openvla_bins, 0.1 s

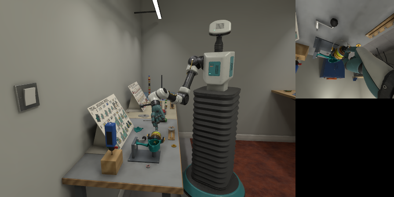R 42 137 1021, -14 21 -97, 36 92 15, 0, tips 32 78 95, 27 112 121, 5 40 64, -10 37 59, -22 37 55. Base. Camera 1300, -2 -98 -21

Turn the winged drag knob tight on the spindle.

125 132 129 128 128 128 0 128 128 128 128 127 128 128 128 128 128 128 128 128 128 128 128 128 128
